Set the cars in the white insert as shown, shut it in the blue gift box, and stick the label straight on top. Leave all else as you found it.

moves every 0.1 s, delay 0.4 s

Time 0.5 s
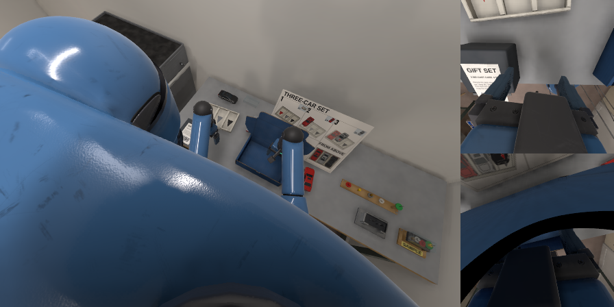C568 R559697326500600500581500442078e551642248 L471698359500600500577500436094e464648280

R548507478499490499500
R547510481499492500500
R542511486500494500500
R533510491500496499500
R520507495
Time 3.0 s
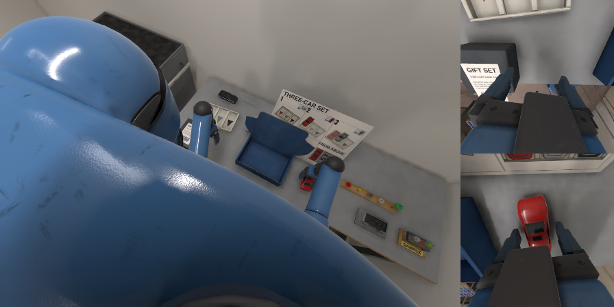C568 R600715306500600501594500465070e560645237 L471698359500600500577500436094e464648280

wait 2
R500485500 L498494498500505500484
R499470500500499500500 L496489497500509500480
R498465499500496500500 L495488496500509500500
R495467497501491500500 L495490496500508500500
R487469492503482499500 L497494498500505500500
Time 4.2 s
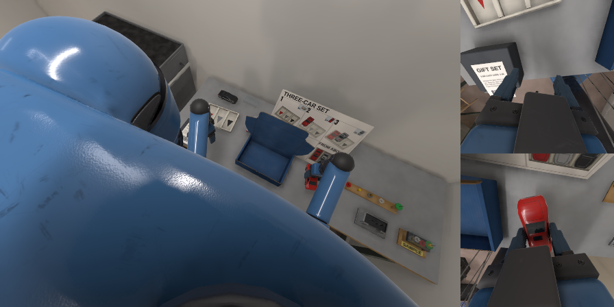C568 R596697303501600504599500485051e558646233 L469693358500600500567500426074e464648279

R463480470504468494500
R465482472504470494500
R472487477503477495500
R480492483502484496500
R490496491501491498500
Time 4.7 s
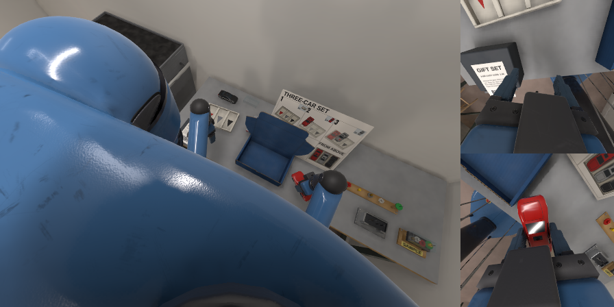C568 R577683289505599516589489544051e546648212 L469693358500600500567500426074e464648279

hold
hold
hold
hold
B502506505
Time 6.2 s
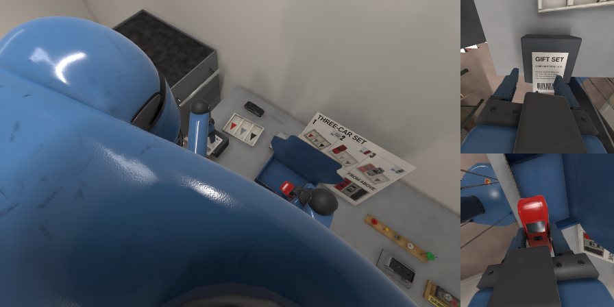C568 R566678279506598521570481569051e542646189 L469694357500600500567500426074e467648276

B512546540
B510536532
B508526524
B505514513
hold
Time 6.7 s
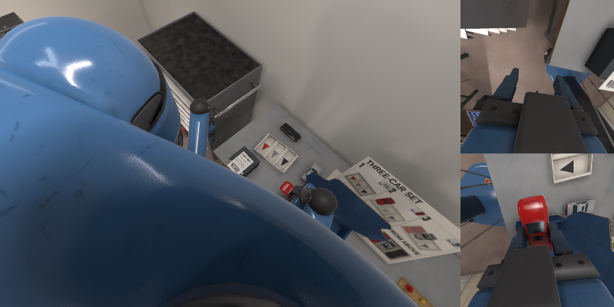C568 R566678279506598521570481569051e543646190 L470694357500600500567500426074e467648276

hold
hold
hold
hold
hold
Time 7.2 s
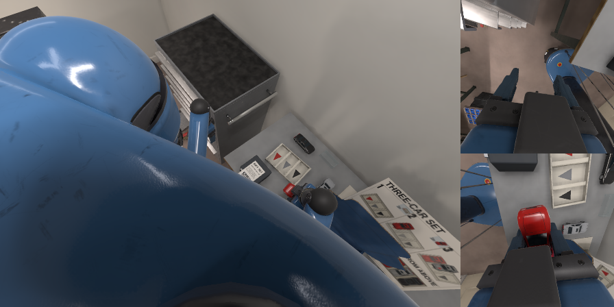C568 R567678279506598521570481569050e543646193 L470694357500600500567500426074e465648278

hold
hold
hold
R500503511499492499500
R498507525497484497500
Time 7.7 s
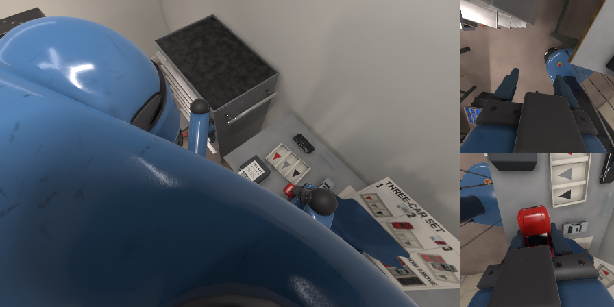C568 R566678279506597521570481569050e542646193 L470694357500600500567500426074e465648278

R498511538495476496500
R498513545494471496500
R498514548494468496500
R497515547494467496500
R498515546495467497500
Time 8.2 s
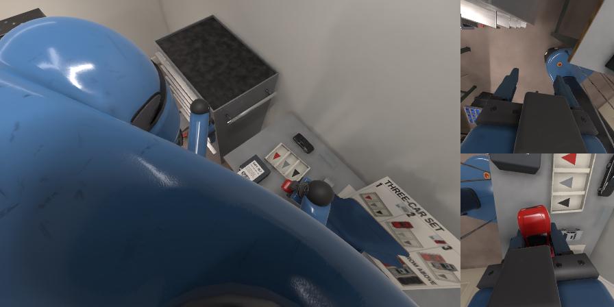C568 R566680287505598519557481580050e544647200 L469693358500600500567500426074e464648279

R498515546495467498500
R498516546495467498500
R499518545495466499500
R500519543496467500500
R500519539497470500500
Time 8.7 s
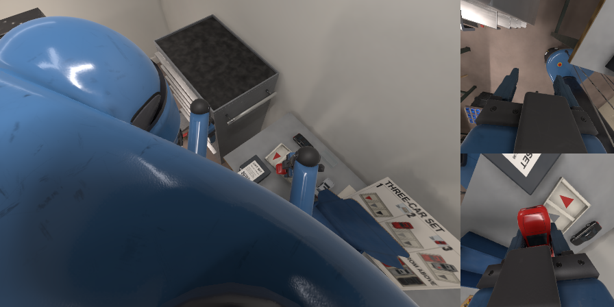C568 R565689313503600510498490600050e550648227 L469693358500600500567500426074e464648279

R501517530497476500500
R502513520498483500500
R501507509500491500500
R500502502501497500500
hold
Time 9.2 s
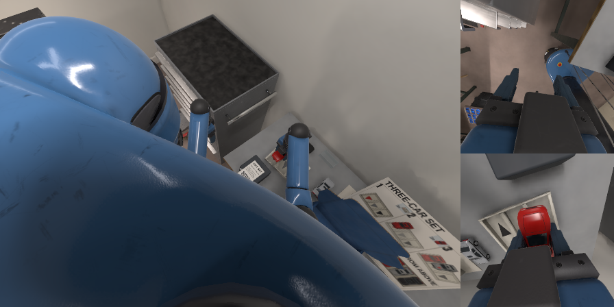C568 R564700336500600501442499581050e553639253 L469693358500600500567500426074e464648279

hold
R498493483
R496487466
R493484452
R489482443
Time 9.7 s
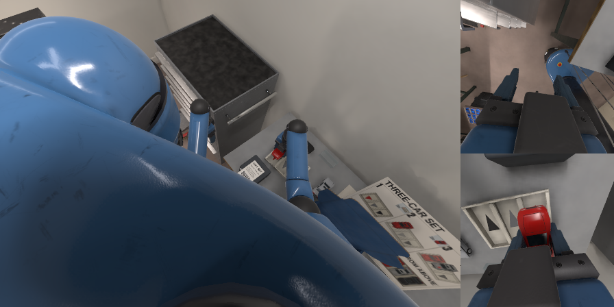C568 R565703340500600500432500574050e554636261 L469693358500600500567500426074e464648279

R484486440499500501500
R480493441
R480508444
R483522447
R489532457
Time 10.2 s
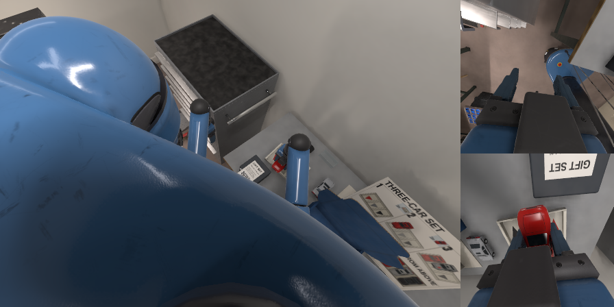C568 R561695317500600501433499574050e551645241 L469693358500600500567500426074e464648279

R494536468
R497535483
R499531495
R500524500
R500516501500500500524
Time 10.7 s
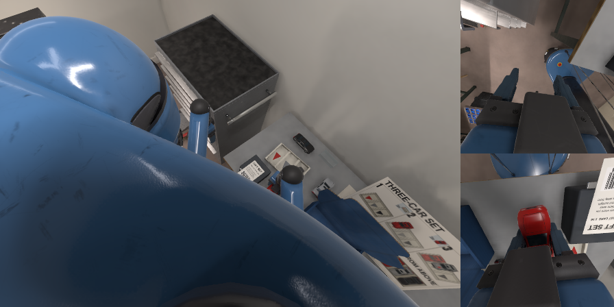C568 R552705290499600500433500574050e548648212 L469693358500600500567500426074e464648279

R500507500
hold
hold
hold
R500500500
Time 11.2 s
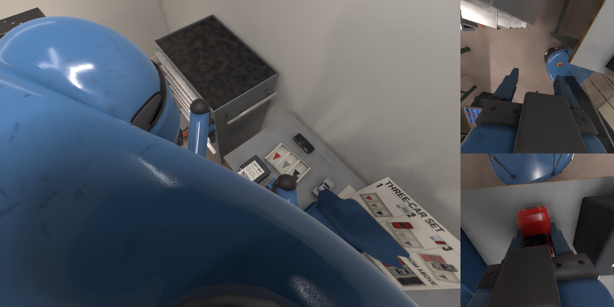C568 R552719287499600499432500574050e547648209 L469693358500600500567500426074e464648279

hold
hold
hold
R503493504501501500500
R506487508501503499466
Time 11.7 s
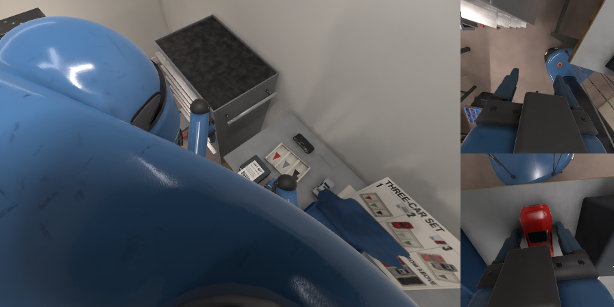C568 R552719288499600499433500574074e547648209 L469693358500600500567500426074e464648279

R504490506
hold
hold
hold
hold
hold
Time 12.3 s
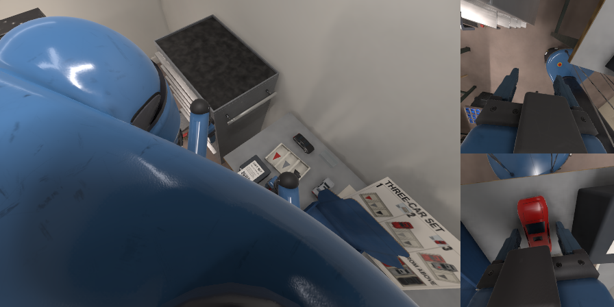C568 R553715290500600500434500576074e547648210 L469693358500600500567500426074e464648279

hold
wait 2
R500486500
R501470501
R504461506
R508460514
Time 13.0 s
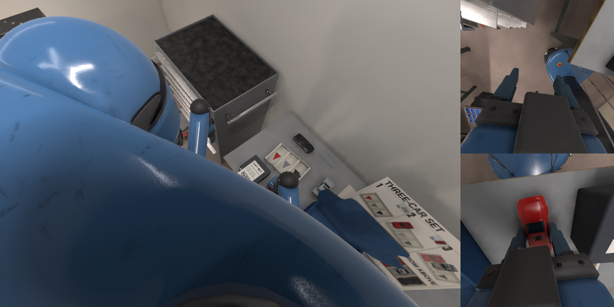C568 R553715290500600500434500576051e547648210 L469693358500600500567500426074e464648279

R514467528500499500500
R519476541500498500500
R521485548499498500500
R520491551
R517498552
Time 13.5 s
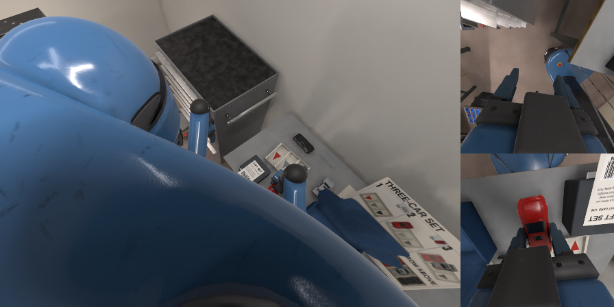C568 R556698294500600501434499575051e548648213 L469693358500600500567500426074e464648279

R512504551501499500500
R505511549
R499517546
R495520535
R492518524
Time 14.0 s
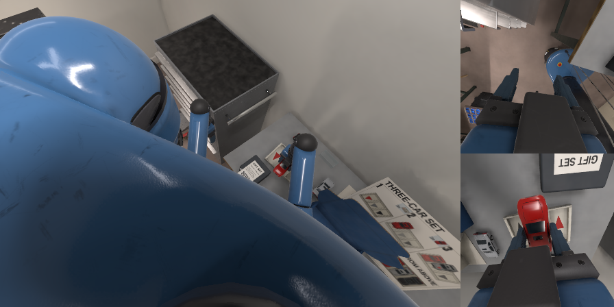C568 R565693318499600499433500574051e552645240 L469693358500600500567500426074e464648279

R494510511
hold
R499500499
hold
R500501500
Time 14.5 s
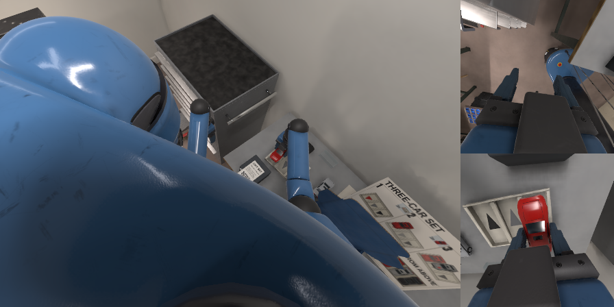C568 R565702340499600499432500573051e554636261 L469693358500600500567500426074e464648278

R500509500500501500500
R501517500
R501519500
R500516500
R500515499
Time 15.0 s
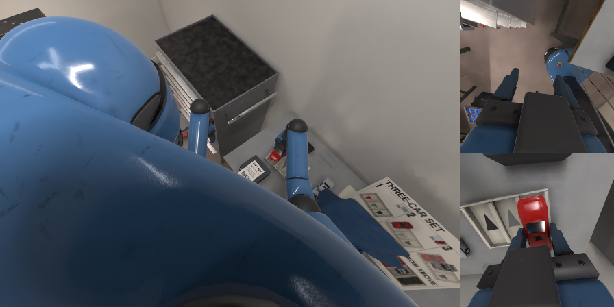C568 R565703341499600500432499573051e554635262 L469693358500600500567500426074e464648279

R500514499500500499510
R500508500500500499509
hold
hold
hold
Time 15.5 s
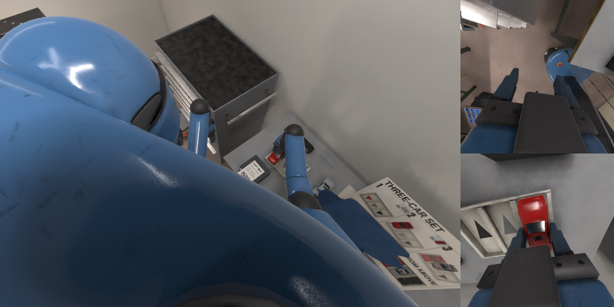C568 R565713340500600500433500574051e555634264 L469693358500600500567500426074e464648279

hold
R500485499 L516501498500508500500
R501471499500501500494 L534502496500517500500
R505466495501506500500 L546503495500526500500
R509467489501513500490 L552504495500532500500
R512471475502522500500 L551504495500536500500
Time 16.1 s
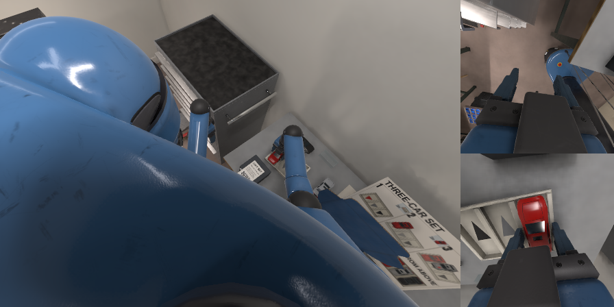C568 R565714340500600500433500574060e555633264 L470693358500600500566500425074e464648279

R514476462503530500492 L548503495500537499500
R512480453503533500500 L544503495500537499500
R510482449504534500492 L542503495500537499500
R508485447504535501500 L541502496500537499500
R507487446503535502500 L540502496500537499500
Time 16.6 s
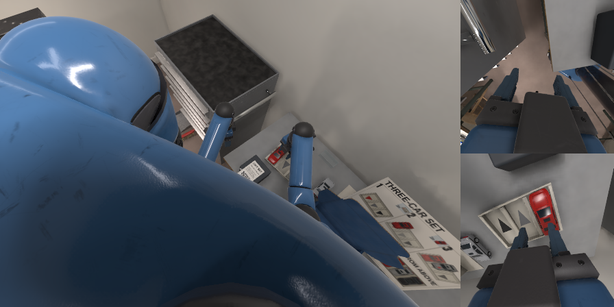C568 R569697333501600503453498588037e554639254 L496696355499600500516500401074e464648281

R506487448503534502500 L539503496500537500500
R505488452503531502500 L538503496500537500500
R504490463503525502500 L538503496500536499500
R503493475502518501500 L539503496500536499500
R501496487501510500500 L540503497500537500500
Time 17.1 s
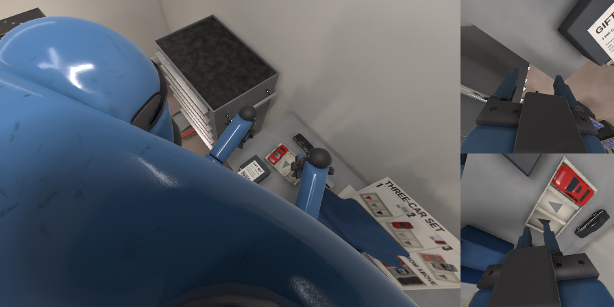C568 R574687305503599510516490598028e551648227 L519697353500600500448500415074e469648289

L541503497500537500500
L543503496499536499500
L546503495499536499500
L550503495500536499500
L552503495500534499500
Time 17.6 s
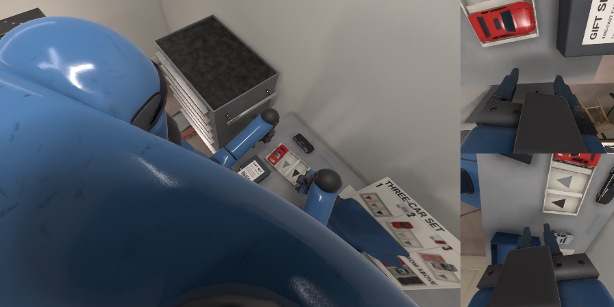C568 R575683291505599513548486586028e546648211 L540699351499600501405500469074e479646297

L546503495500527499500
L535502496500518499500
R500500500 L519501498500509499500
L506500500
hold
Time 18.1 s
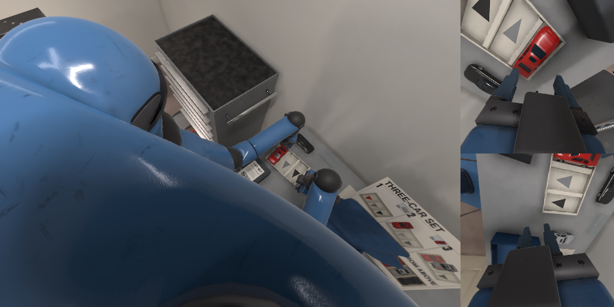C568 R575683290505599513548486586028e546648211 L564701348500600500404500530074e497640305

hold
hold
hold
B500500497
B500500486
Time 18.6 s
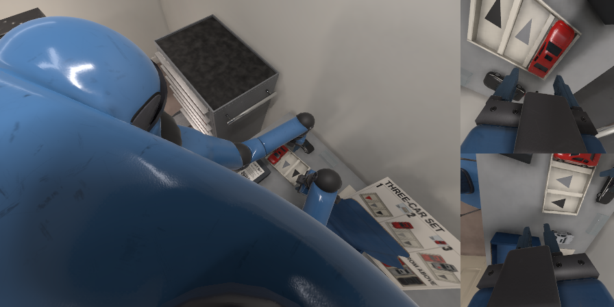C568 R575683290505599513548486587028e546648211 L574702347501600500411501545074e505636307

B500500472
L500499499 B500500458
B500500446
B500500437
B500500432
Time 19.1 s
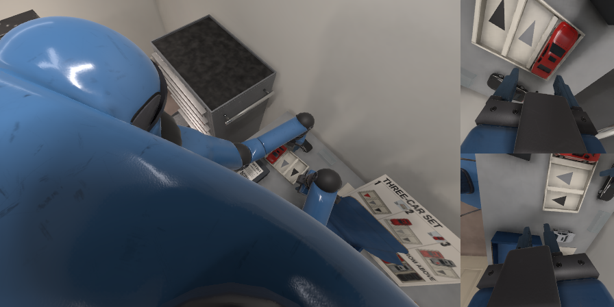C568 R575683290505599513548486587028e546648211 L574702347501600499411501545074e505636307

B500500429
B500500430
B500500434
B500500442
B500500452
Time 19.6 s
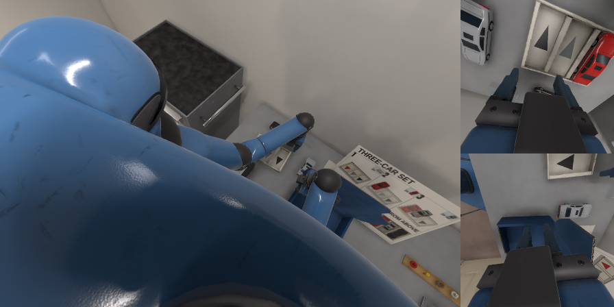C568 R575683290505599513548486587028e547648212 L574702347501600500411501545074e502636307

B500500465
B500500480
hold
L499500501500500500500
hold
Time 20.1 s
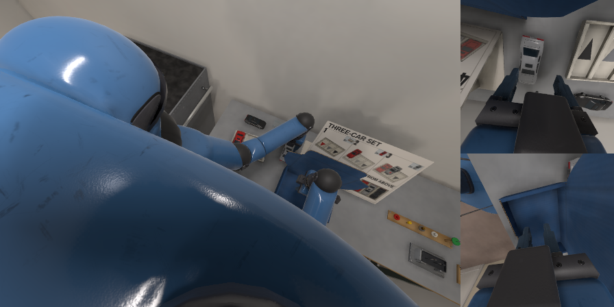C568 R575683291505599513548486587028e546648211 L574702347500600500411501545074e504636307

hold
hold
L502514499500499500500
L503528499500498501500
L502530499500498501500
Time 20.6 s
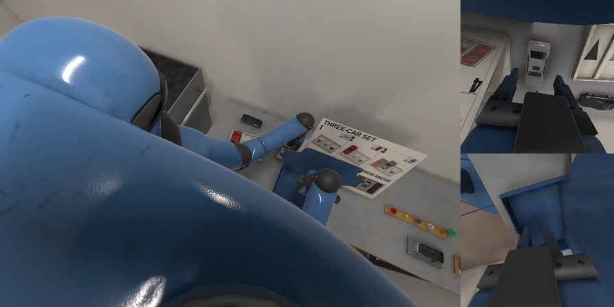C568 R575683290505599513548486587028e546648211 L574702347500600500411501545074e505636307

L501525500
L499515500
L499504500
hold
L500499500501500499466
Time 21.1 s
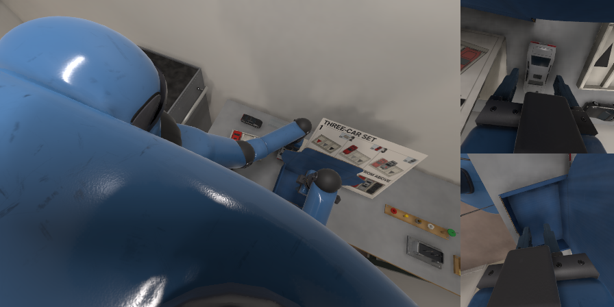C568 R575683291505599513548486587028e546648211 L575711347499600499410499543074e508634308

hold
L500500500500500500500
hold
hold
hold
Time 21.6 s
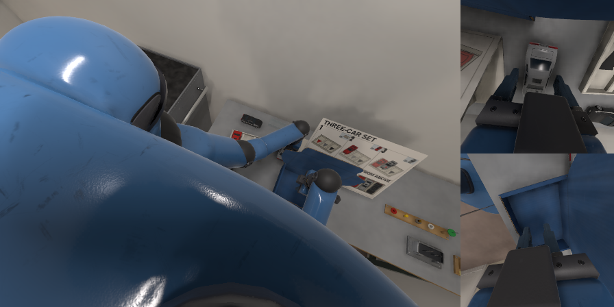C568 R575683291505599513548486587028e546648211 L575715347500600500410500543074e508633309

hold
hold
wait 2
L500483500
L500468500500499500500
L500463500500494500500
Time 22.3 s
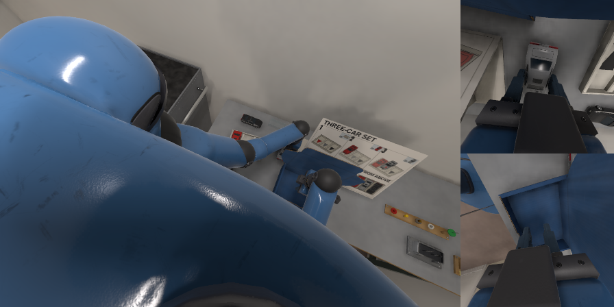C568 R575683291505599513548486587028e546648211 L575715347500600500410500543051e508633309

L498465500500488500500
L495471501500479501500
L491477502499470501500
L487483504499466500500
L484487504500465500500
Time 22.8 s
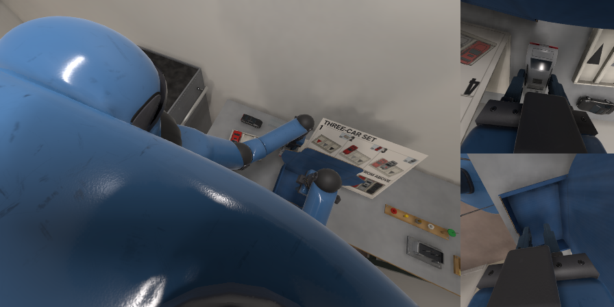C568 R575683290505599513548486587028e546648211 L575702347500600500407500537051e506635307

L482491503500464500500
L480493503500463500500
L479495503500464501500
L479496503500464501500
L479498504500464500500
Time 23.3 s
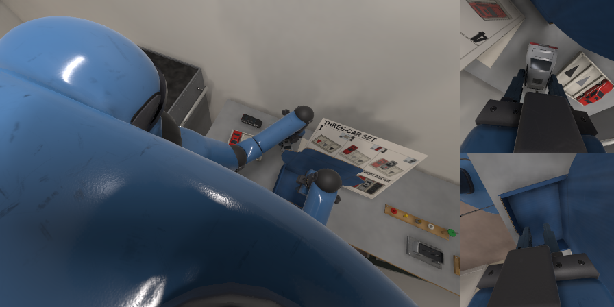C568 R575683290505599513548486587028e546648211 L569693348500600500401500486051e501638306

L478500503500464500500
L477501503500464500500
L477502504500464500500
L477502504500464500500
L477503503500464500500
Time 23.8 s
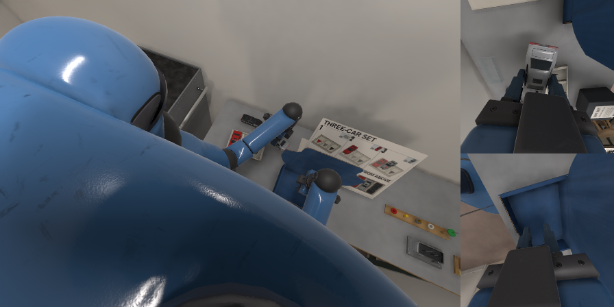C568 R575683291505599513548486587028e546648211 L558690350500600500433500426051e493642304

L476505503500464501500
L477505504499464501500
L477506504500464500500
L476507503500464500500
L476508503500464500500
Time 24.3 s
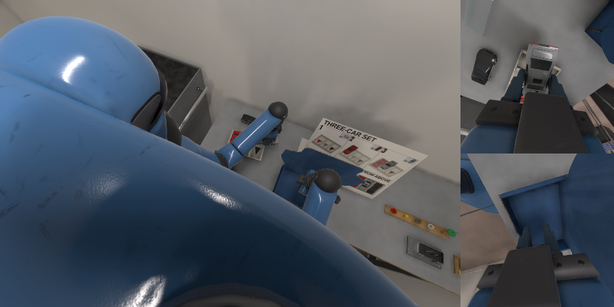C568 R575683290505599513548486587028e546648211 L545692352501600500496500400051e484645301

L477509504500464500500
L478511504500465500500
L480512503500467500500
L484512502500473501500
L489510502500480501500
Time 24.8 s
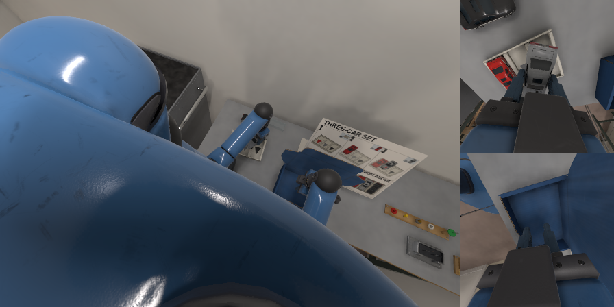C568 R575683290505599513548486587028e546648211 L531696355500600500566499425051e477647297

L494505501500490500500
L498501500500497500500
hold
hold
L500509500
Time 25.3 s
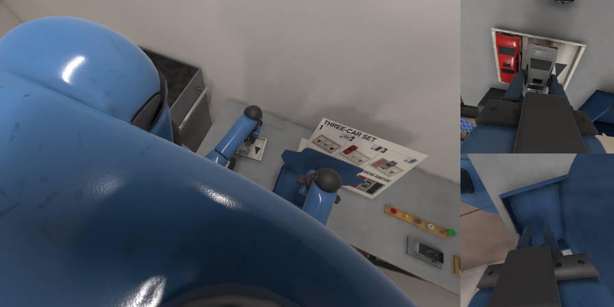C568 R575683290505599513548486587028e546648211 L522702356500600500594500467051e473648294

L500518500501500500500
L499519499
L500517499
L500515500
L500513500500500500510
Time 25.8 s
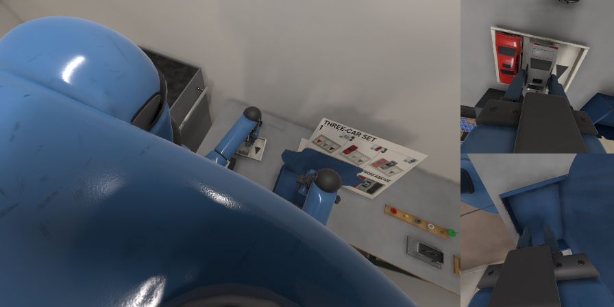C568 R575683291505599513548486587028e546648211 L522706356500600500595500468051e472648294

L500508500500500500509
hold
hold
hold
hold
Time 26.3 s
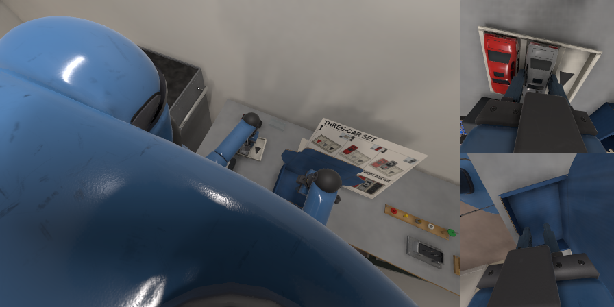C568 R575683290505599513548486587028e546648211 L522714356500600500595500468051e472648293

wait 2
L500483500
L500467500500499500503
L501466503500492500500
L502473507500484500507
L505482516500474500500
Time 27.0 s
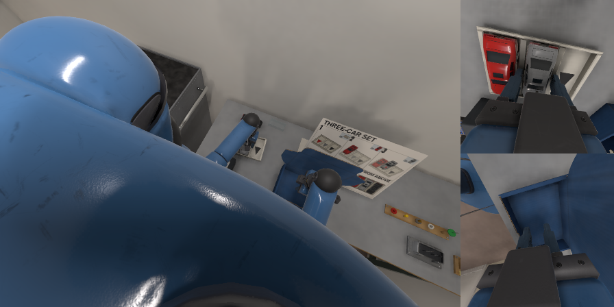C568 R575683290505599513548486587028e546648211 L522714356500600500595500468060e472648294

L508491526500466500503
L510498532499462500500
L511501535500461500504
L511503538500461500500
L511504539500462500500
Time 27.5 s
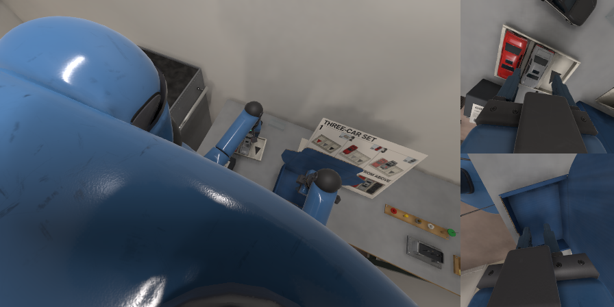C568 R575683291505599513548486587028e546648211 L524699362500600501600500498070e474647296

L509505540500462500500
L508505540501464500500
L505503534501471500500
L501501526501479500500
L500500513501488500500
